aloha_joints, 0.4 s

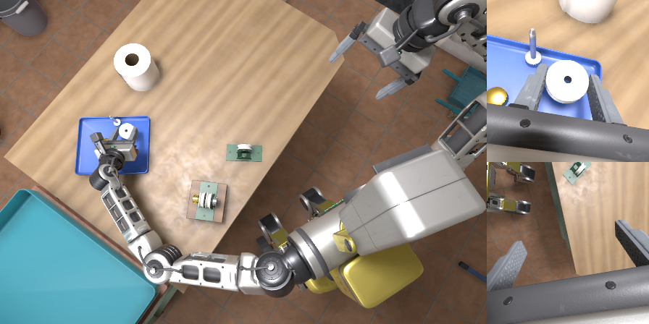R joints 160 30 -108 74 -28 106 -62, 321 -117 469, 10 30 -95, 88 41 22, 110. L joints 61 56 -53 60 -73 50 -44, 643 403 61, 69 -43 -58, -50 -86 4, 49. Torso joints 415. Base. Camera 189 229 1026, 17 -10 -98, -51 -86 0
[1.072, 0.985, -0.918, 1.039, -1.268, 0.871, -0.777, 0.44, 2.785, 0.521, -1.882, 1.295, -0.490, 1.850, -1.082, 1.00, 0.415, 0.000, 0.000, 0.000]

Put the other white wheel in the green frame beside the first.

[1.008, 0.962, -0.834, 1.167, -1.166, 0.573, -0.419, 0.35, 2.786, 0.521, -1.882, 1.295, -0.490, 1.850, -1.081, 1.00, 0.415, 0.000, 0.000, 0.000]
